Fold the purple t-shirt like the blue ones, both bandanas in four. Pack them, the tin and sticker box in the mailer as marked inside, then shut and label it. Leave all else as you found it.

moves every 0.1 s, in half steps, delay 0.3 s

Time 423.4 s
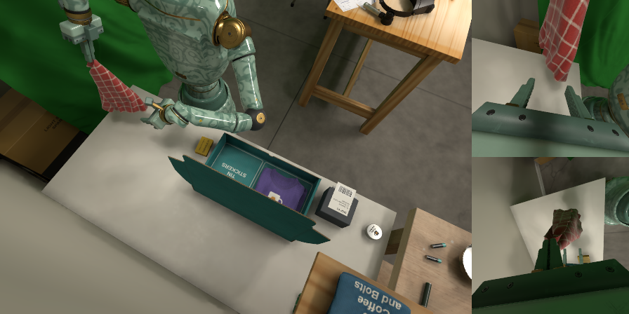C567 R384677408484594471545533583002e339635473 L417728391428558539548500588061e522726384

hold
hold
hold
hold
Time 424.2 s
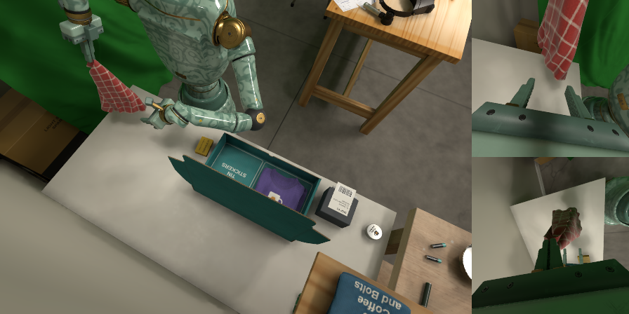C567 R384677408484594471545533583002e339635473 L417728391428558539548500588061e522726384

hold
hold
hold
hold
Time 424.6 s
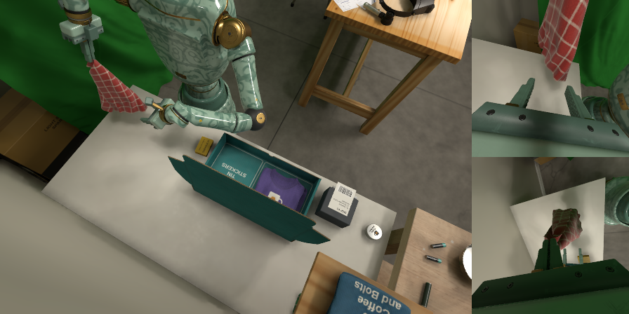C567 R384677408484594471545533583002e339635473 L417728391428558539548500588061e522726384

hold
hold
hold
hold
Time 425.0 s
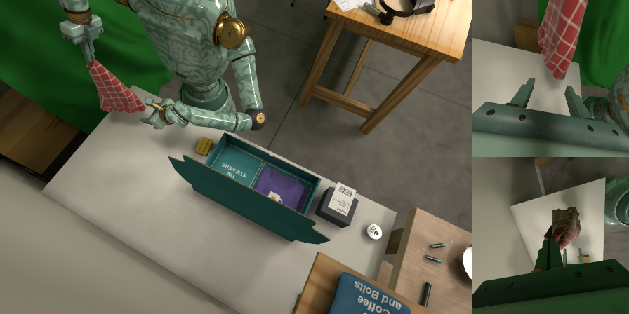C567 R384677408484594471545533583002e339635473 L417728391428558539548500588061e522726384

hold
hold
hold
hold
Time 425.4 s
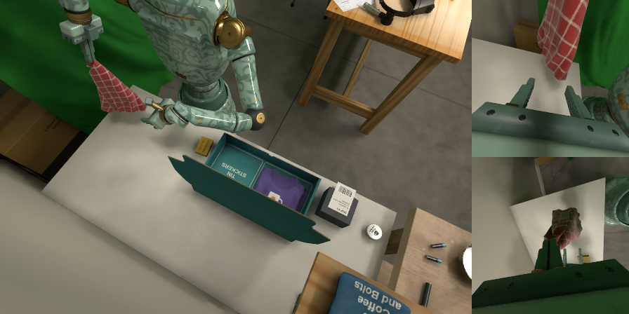C567 R384677408484594471545533583002e339635473 L417728391428558539548500588061e522726384

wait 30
R500498500500496503500
R500498500502490504500 L500500503500500500497
R501500501502484504500 L500500503501500501500
R501500501503480506500 L499502504
R500498500503476508500 L497502506
R500498500504474510500 L497500506
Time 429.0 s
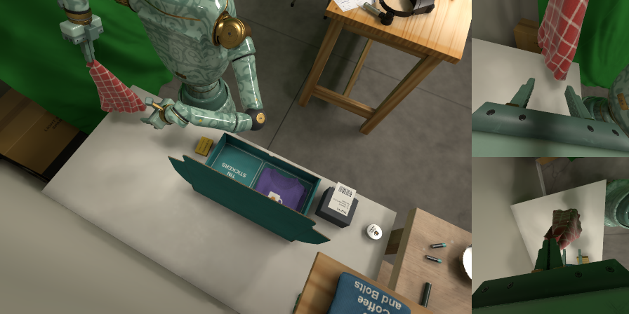C567 R384677408484594471540533585002e339635473 L417728391428558539548500588058e522726384

R501500501504474510500 L499500504501500501500
R501500501503474508500 L499502504500500503497
R501500501504474507500 L499502507
R499498501504476507500 L499500507501500501500
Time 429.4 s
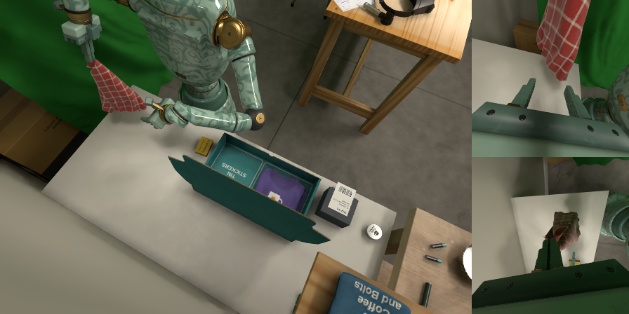C567 R384677408484594470524533591002e339637472 L417728392428557539548500588058e522726384

R500498500503476508500 L497500506
R501500501504474510500 L499502504e496510507
R501500501506474508500 L499502504
R501498501504474507500 L499502504500500503497
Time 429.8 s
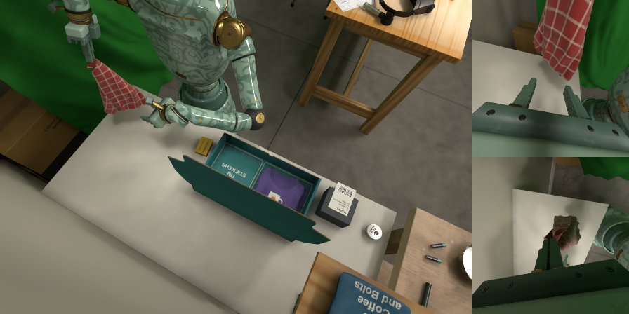C567 R384677408484594470504531595002e338638471 L416729393427556539548500588055e522727385

R501498501503474508500 L497500506
R501500501504474510500 L497500506501500501500
R501500501506474508500 L497500506
R500500500504476507500 L499502504501500501497
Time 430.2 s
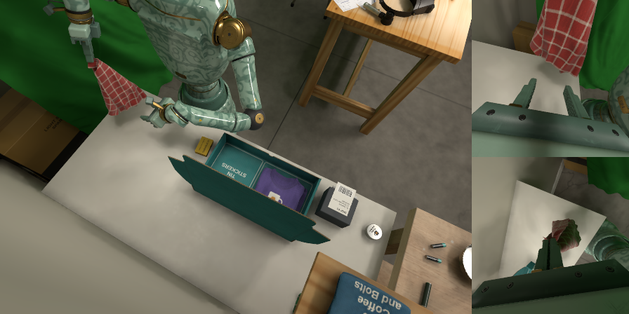C567 R384676408484594470483527595002e337640469 L416730394426555540548500588052e521729386

R500500500504476507500 L497502506
R500498503503474508500 L497500506
R501498501503474508500 L499500504
R500500500506474508500 L499502504500500503500
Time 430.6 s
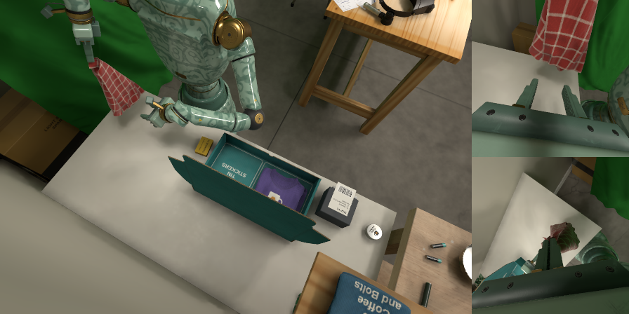C567 R384677408484594470463522590002e337642468 L415730395426554540548500588049e521730387

R500500500506474508500 L499502504
R501498501503474508500 L500502506501500501497
R500498503503474508500 L499500507
R501500501504476507500 L497500506
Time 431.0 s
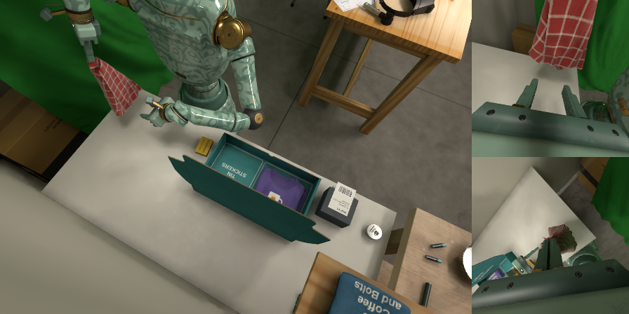C567 R384677408484594470442515580002e336645466 L415730396425553540548500588049e521731388

R501500501506476508500 L499502504
R501500501504474510500 L499502504501500501497
R501498501503474508500 L497500506
R499498501504474507500 L497500506500500503500
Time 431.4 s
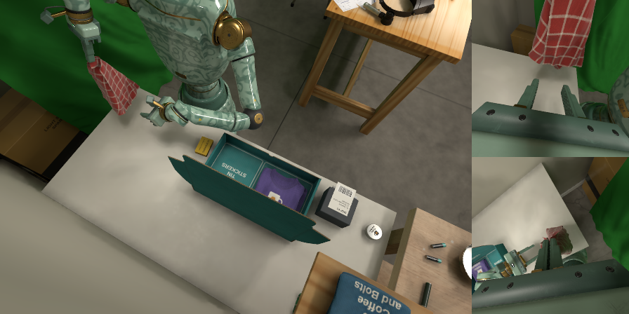C567 R384677408484594470429510570002e336646465 L414731397425552541548500588046e521731388

R499500501504474507500 L497502506
R500500500503476508500 L499502504
R501498501503476508500 L499500504501500501500
R501498501504478507500 L499500504501500501497
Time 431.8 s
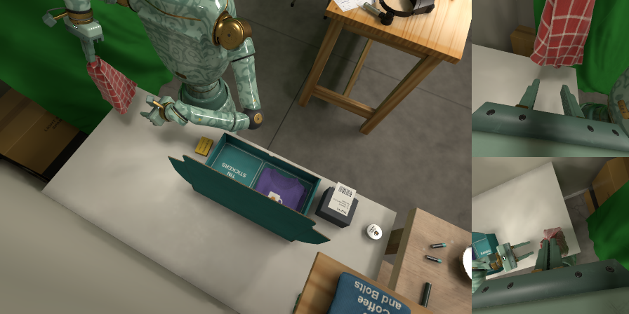C567 R384677408484594470416503554002e336648464 L414731398424551541548500588043e521732389

R501500501503482506500 L499500504
R500500500502488504500e501496501 L499500504
R500498500503494503500
hold
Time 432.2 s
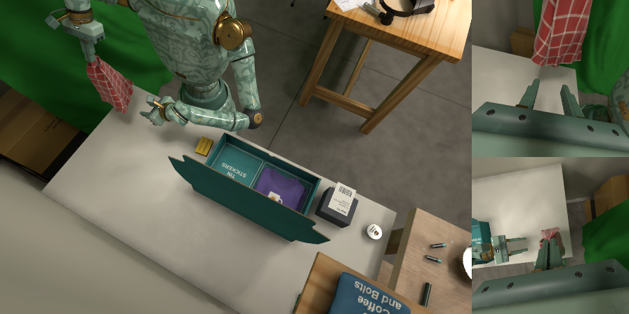C567 R384677408484594469407496536002e336650462 L413732399424550541548500588040e520733390

R501500501
hold
hold
hold
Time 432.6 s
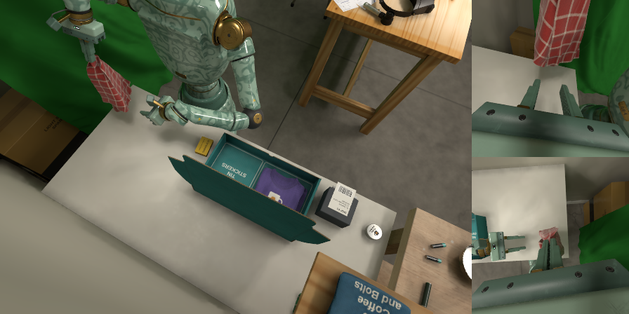C567 R384677408483594470406494533002e336649463 L413732399424550541548500588040e520733390

hold
hold
hold
hold
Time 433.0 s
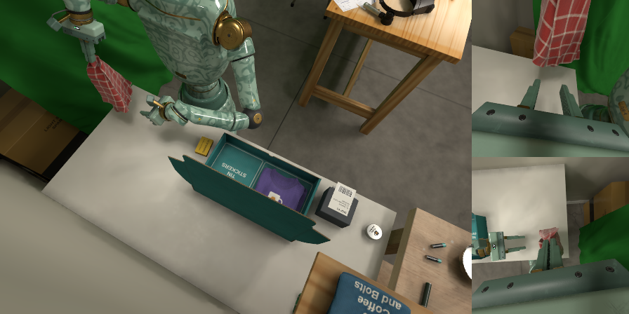C567 R384677408483594470406494533002e336649463 L413732399424550541548500588040e520733390

hold
hold
hold
hold
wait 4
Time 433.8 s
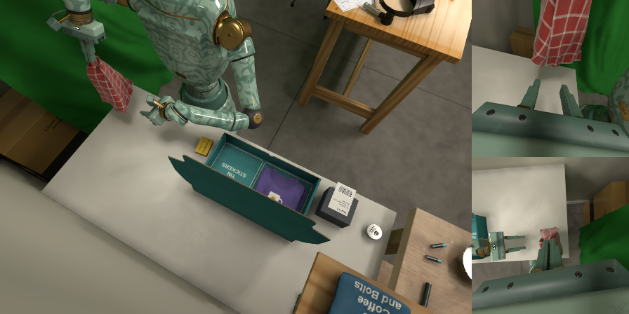C567 R384677408483594470406494533002e336649463 L413732399424550541548500588040e520733390

hold
hold
hold
hold
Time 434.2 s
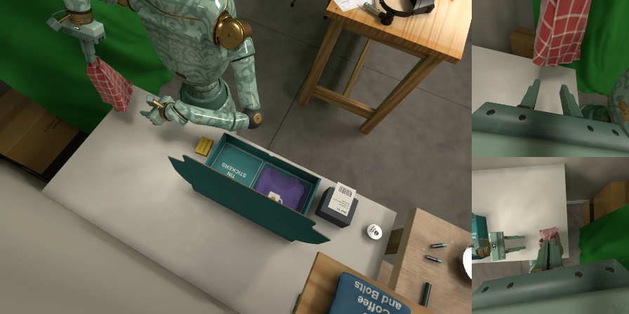C567 R384677408483594470406494533002e336649463 L413732399424550541548500588040e520733390

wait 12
R500496503 L501496501
R502486504e502478513 L501486501e508478494
R502472504497500500500e506460520 L501472501e514454491
R502460504e506452520 L501460501499500501500e514440494
R502452504e510446518 L500452503e510436496
R501444501e513442518 L501446501e508434494
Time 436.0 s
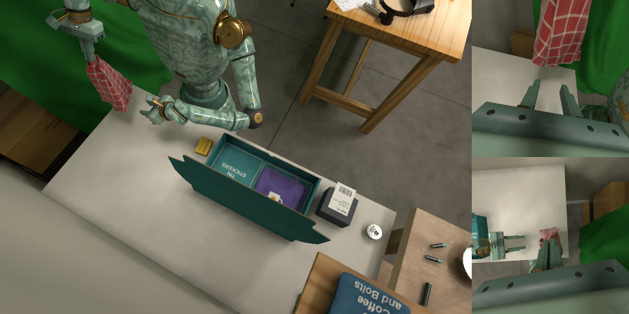C567 R384675408483594470406494533002e336647464 L413729399424550541548500588040e521731389

R500450500e512448514 L501452501e506440497
R500458500e507458510 L500458500e503448503
R500460500e506458508 L500460500e503450506
R500460500e506458508 L500460500e503450506
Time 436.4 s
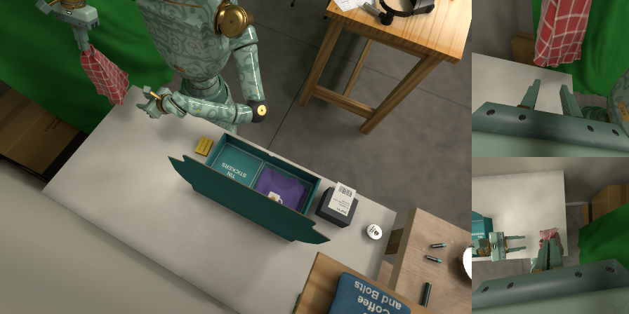C567 R384662409483594469406494533002e339632469 L413717399424550541548501588040e523714387

R500458503e507456510 L500456500e502450504
R501458501e506458508 L500456500e502450504
R500458500e507458507 L501458501e503452506
R500460500e507458507 L501462501e503452506
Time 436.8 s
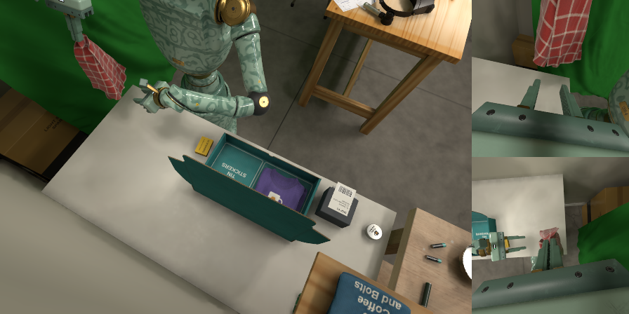C567 R384654409483594469406494533002e340625470 L413710399424550541548501588040e524706388

R500460500e507458507 L500460500e502452504
R500460500e506458506 L500458500e500452503
R500466500e504462504 L500466500e502456504
R499478499e503470503 L500478500e502464507
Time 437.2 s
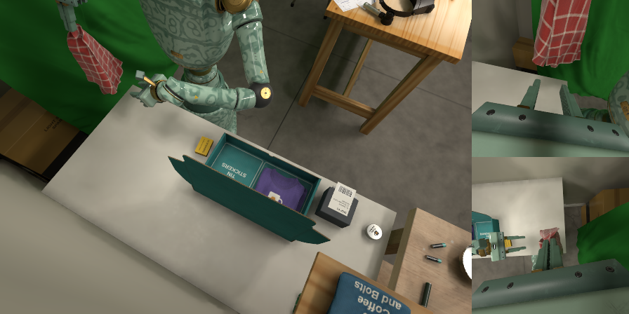C567 R384645409483594469406494533002e341615472 L413700399424550541548500588040e524695389

L500492500503500500500e502482504
hold
hold
hold
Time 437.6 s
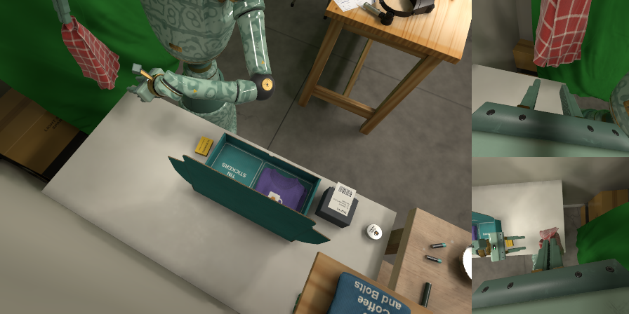C567 R384639408483594469406494533002e342607473 L413694399424550541548500588040e524685390

hold
hold
hold
R500498500503500500500
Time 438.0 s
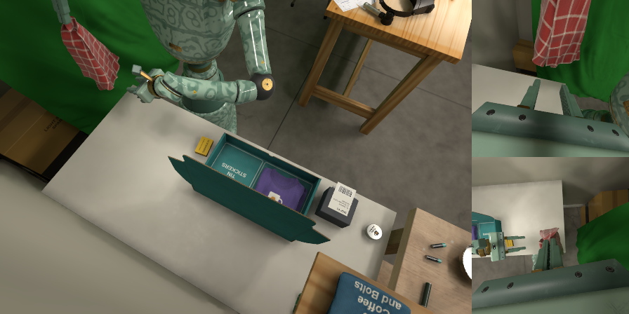C567 R384639408483594469406494533002e342607473 L413694399424549542548499588040e524685390

hold
L500498503503500500500
L499500504508500500500
L497504506517500500500
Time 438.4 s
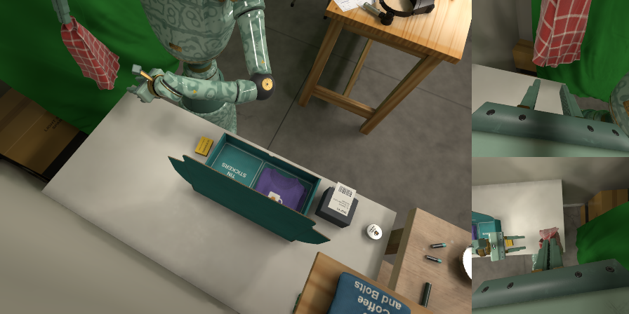C567 R384639408483594470406494533002e342607473 L413694399424550542548500588040e524685390

L497508506524500501503
L496510504530500501500
L494510506533502501500
L493508507533502501500
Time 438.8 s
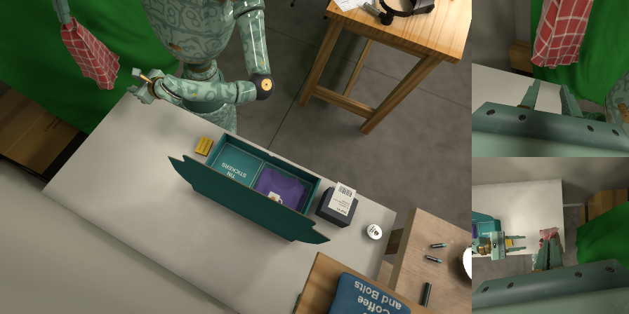C567 R384639408483594470406494533002e342607473 L412695400424544547548489587043e524686391

L496508507531500499500
L496508507533500501500
L494508506533502501500
L494510506533502501500
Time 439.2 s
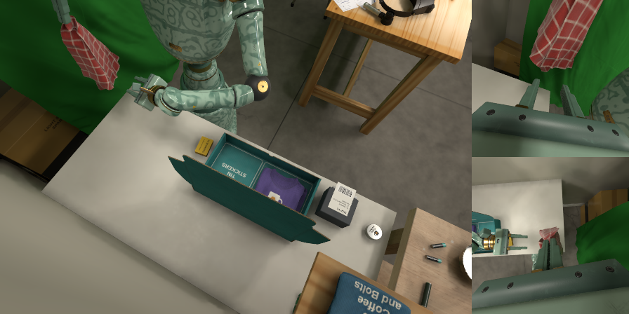C567 R384639408483594470406494533002e342607473 L411697401424533556548470582043e521689393

L494510506533500501503
L496508504533500501500
L496506504533502501500
L494508503534502499500e478526523
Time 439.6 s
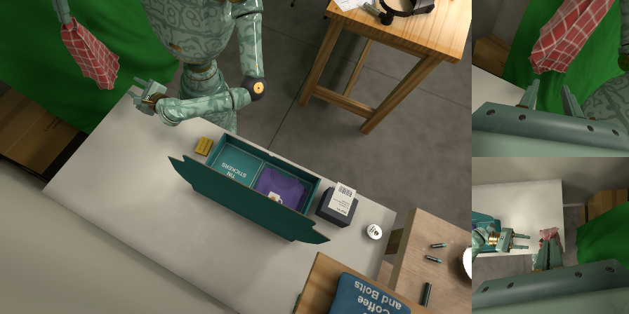C567 R384639408483594470406494533002e342607473 L410700402425517564549451572043e518694396

L493508504531500499500e477534530
L494510506531500499500e477534533
L496508504533502501500e475530532
L494508503533502501500e474528533
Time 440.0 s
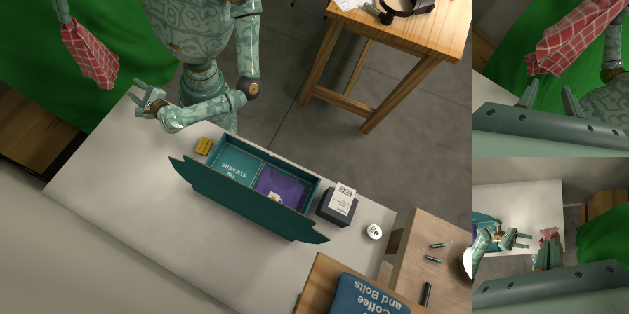C567 R384639408483594470406494533002e342607473 L409701402426501567550434556046e515699400

L493508502533500501500e474526533
L494510503534500499500e477524533
L496510502534502499503e477522533
L496508502533502501500e474522533
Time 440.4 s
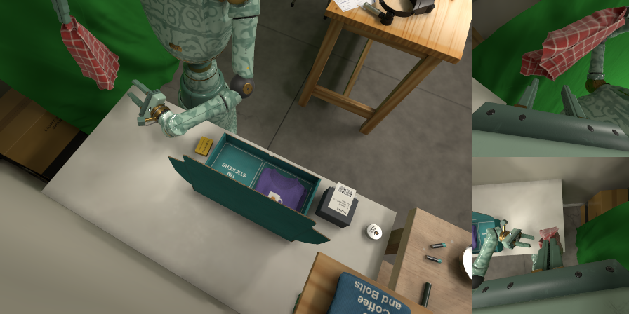C567 R384639408483594470406494533002e342607473 L407704403426482565551421536046e508707409

L494508500533500501500e475520535
L494508500533500501500e474518536
L496508502533500501500e471518539
L496510502531502499500e470516540
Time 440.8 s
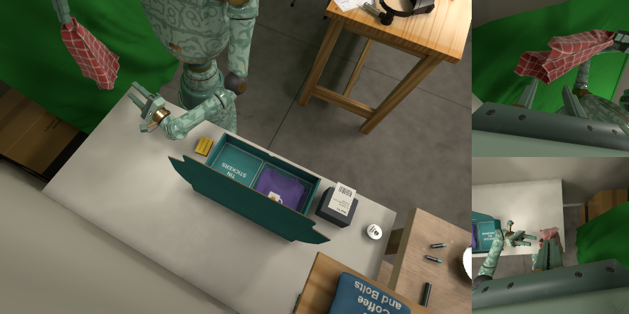C567 R384639408483594470406494533002e342607473 L406706403427466559551415514049e502712416

L494510500533502501500e468514539
L493510499533500501500e473512537
L494510500531500499500e474510536
L497506500525500499500e479506527
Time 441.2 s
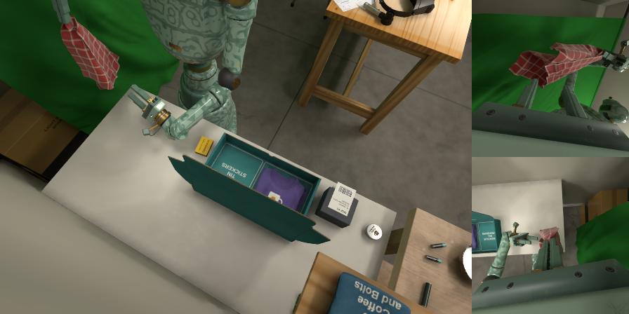C567 R384639408483594470406494533002e342607473 L405708403427454551551414494049e497714422

L497504500518500501500
L497502500510500501500
hold
hold
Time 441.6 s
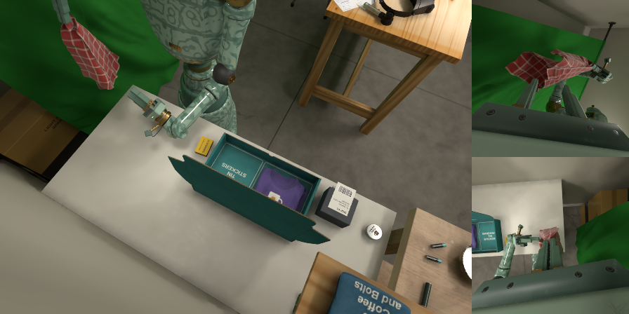C567 R384639408483594470406494533002e342607473 L404710403428443539551418475049e491716430

L501500501
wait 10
L494496503e492502509
L489494506499500499500e486502514
L483490509500500497500e481502517
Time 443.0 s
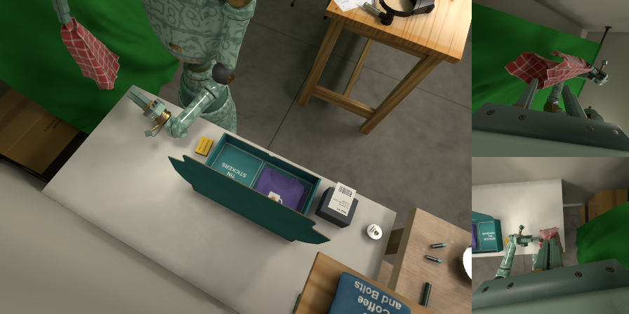C567 R384639408483594470406494533002e342607473 L404710403428443539551418474049e491716431

L476484513e475500520
L474484516e474498522
L472484515499500499500e476498516
L472484515
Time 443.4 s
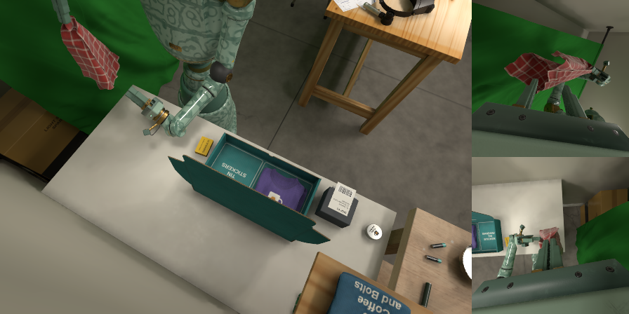C567 R384639408483594470406494533002e342607473 L402709404427444539550417474049e488717433

L471484516500502497500
L474484516e499498499
L475484515499500499500e500498497
L482488510e499498499
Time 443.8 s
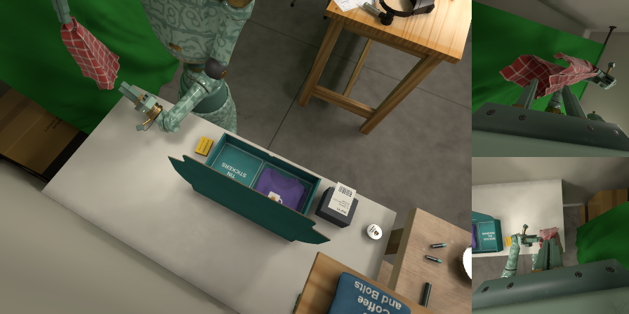C567 R384639408483594470406494533002e342607473 L395705407427444539549417474049e483716437

L487492507499500499494e500500497
L494494503e504502498
L503492500500500500486e506502500
L507492498
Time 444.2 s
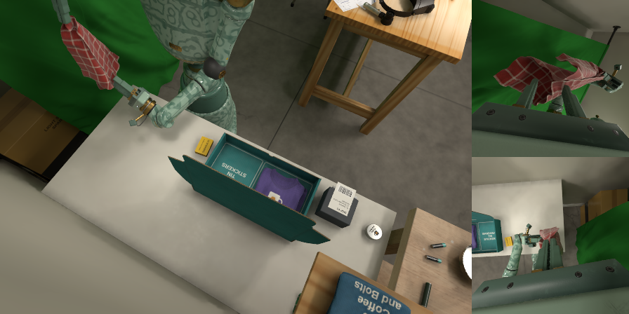C567 R384639408483594470406494533002e342607473 L390702410426445540548416474049e482716437

L506494497500500500492
L504492498
L504490498500500500492
L504492498
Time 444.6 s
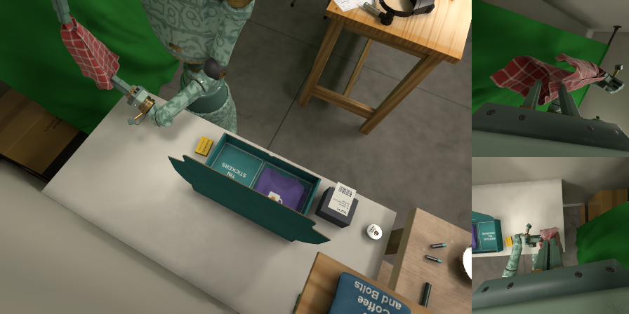C567 R384639408483594470406494533002e342607473 L390701410426446540548416474035e483716436

L504492498500500500492
L504492498
L504492498500500500496
L507492498
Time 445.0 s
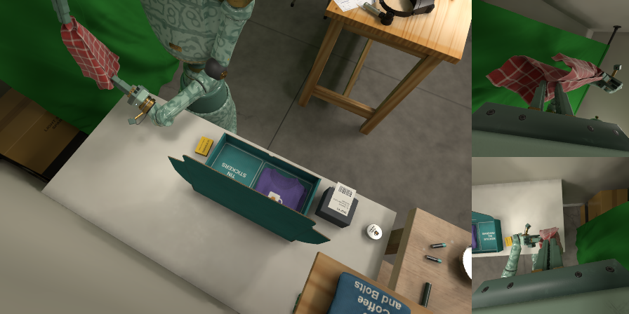C567 R384639408483594470406494533002e342607473 L391699410426446540547416474010e484717436

L506494500
L503496500
hold
L500498500500500500495
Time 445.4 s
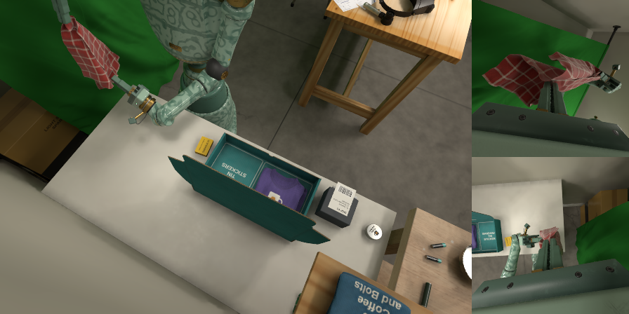C567 R384639408483594470406494533002e342607473 L392698409426446540547416474003e485717436

hold
hold
L501500501
hold
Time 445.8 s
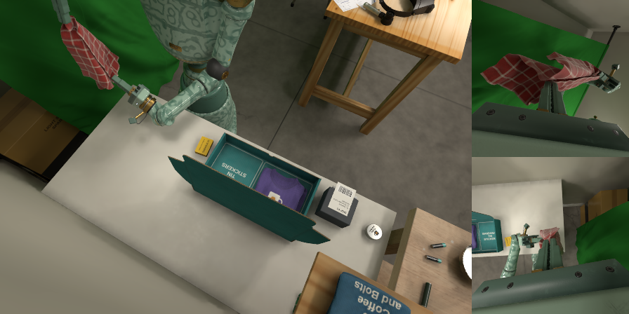C567 R384639408483594470406494533002e342607473 L392697409426446540547416474002e485717436

hold
hold
hold
hold
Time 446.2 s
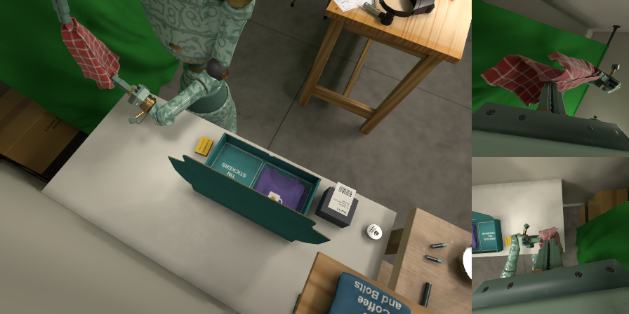C567 R384639408483594470406494533002e342607473 L392697409426446540547416474002e485717436

hold
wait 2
R501500501499502499500 L501500499496500502500
R499500501499506499500 L506500497490498502500
R497502500500510497500 L508500494482498502500
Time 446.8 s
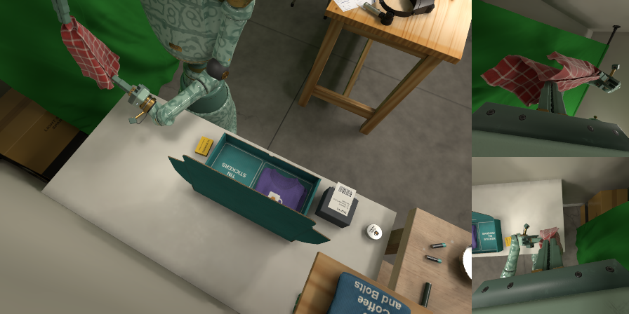C567 R384639408483594470406494533002e342607473 L392697409426446540547416474002e485717436

R499504501501514496500 L510500493476498502500
R497504500501514493500 L511498491472498501500
R497504500501516493500 L513498493470496502500
R496504502500516494500 L513500493469496504500
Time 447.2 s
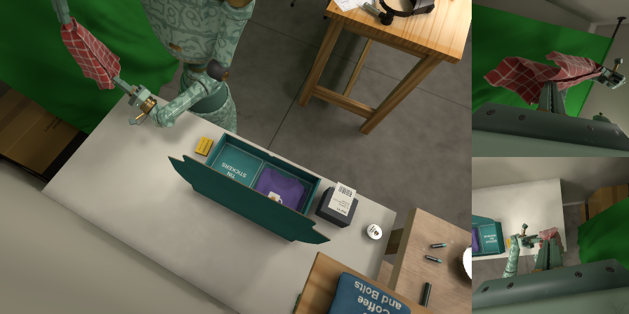C567 R384640408483594471408496540002e343606474 L393697408426450546549414486002e486716433

R496504502500516494500 L512498490470498502500
R494504500500516494500 L512498490470498502500
R496506499500518494500 L512498490470496502500
R497506500501518493500 L514500491470496502500
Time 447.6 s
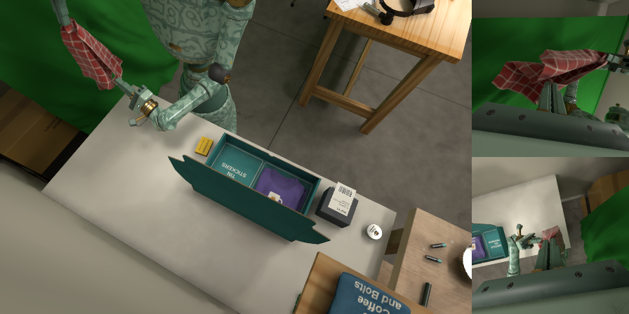C567 R383641408485595473413500549002e342606474 L396697406426459553550414504002e487715430

R497504500501516493500 L514498491470498502500
R494504500500516494500 L512496490470498502500
R494506500500516494500 L511498488470496502500
R496506499500516494500 L512498490470496502500
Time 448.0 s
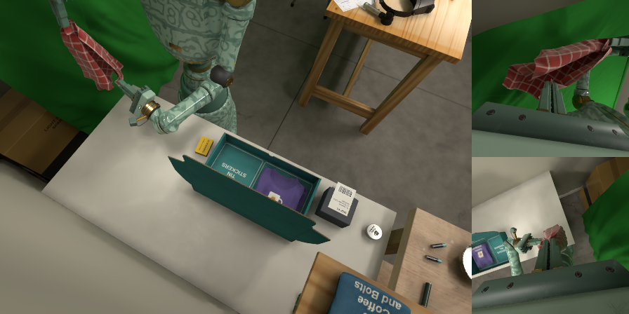C567 R382642408486596476420504560002e342606474 L399697404425471559551418525002e490714425

R496504499500518494500 L514498488470498502500
R497504500500518494500 L514496488470498502500
R497506500503518494500 L512496487470496502500
R494506500503518494500 L512496487469496504500
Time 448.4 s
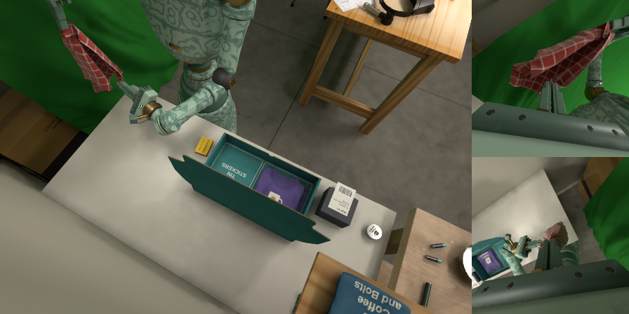C567 R380644407488597477429507570002e342606475 L401697401424483562552427544002e492713421

R494504500501518496500 L515496487470498502500
R494504500501518496500 L515496487469498501500
R496506499501518496500 L515496487470496502500e507496493
R496508499501518496500 L515494487470496502500e504498496
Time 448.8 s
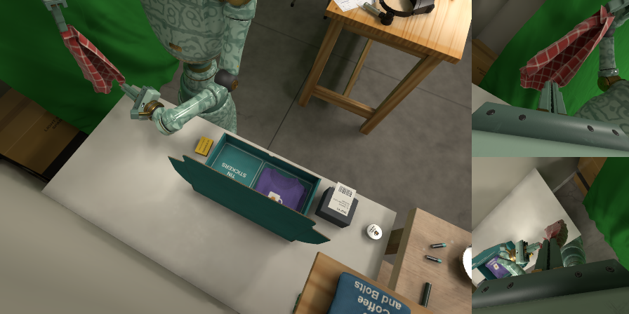C567 R379645407489597481441509580002e342605475 L405696398422498563552441562002e495711417

R494506497500518494500 L515494487470498502500
R494506497500520494500 L514492486470498502500
R494506497501520496500 L514492486470496502500
R496506499501518496500 L514492486470496502500
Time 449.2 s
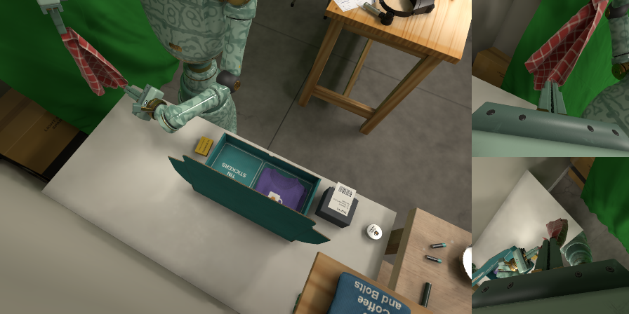C567 R378647407490598483453511588002e342605475 L408695395421511560551458575002e497710415

R496506499501518496500 L515490484470498502500
R493508499501518496500 L514488483470498502500
R494508497501518496500 L512488484470496502500
R494508497501518496500 L512488484470496502500
